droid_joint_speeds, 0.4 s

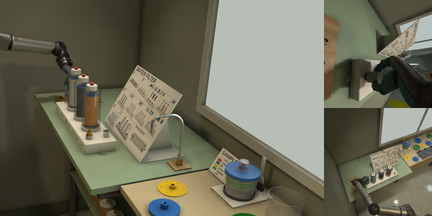R joints -59 73 -64 57 14 78 51, 598 202 89, -33 -37 -87, 75 -67 1, 31, tips 13 22 124, 24 69 125, 6 69 125, -10 43 56, -22 42 51. Torso joints 626. Base. Camera 90 -1597 744, 46 82 -35, 89 -46 8

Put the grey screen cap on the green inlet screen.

[-0.29, -0.54, 0.28, 0.94, -0.11, -1.37, -1.24, 0.45, 0.001, -0.049, -0.001, 0.000, 0.039, 0.000, 0.000, 0.039, 0.001, 0.000, -0.004, 0.008, 0.000, 0.000, 0.000, 0.003, 0.000, 0.000, 0.000]
